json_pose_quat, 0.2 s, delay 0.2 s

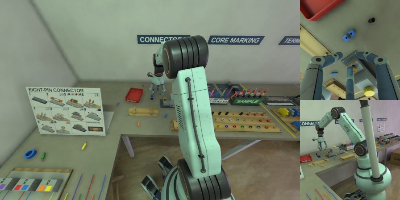R 424 -309 100, -1 0 -100, -42 -91 0, 43, tips 0 -30 147, 26 15 147, -26 15 147. Base. Head -45 45. Camera 39 153 609, 50 -50 -71, -70 -71 0
{"arm": {"position": [0.424, -0.309, 0.100], "rotation": [0.002, 0.977, -0.215, -0.004], "gripper": 0.043, "thumb": [0.000, -0.030, 0.147], "index": [0.026, 0.015, 0.147], "middle": [-0.026, 0.015, 0.147]}, "base": [0.000, 0.000, 0.000], "head": [-0.779, 0.788]}

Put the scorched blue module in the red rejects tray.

{"arm": {"position": [0.457, -0.299, 0.096], "rotation": [0.001, 0.980, 0.199, -0.003], "gripper": 0.044}}
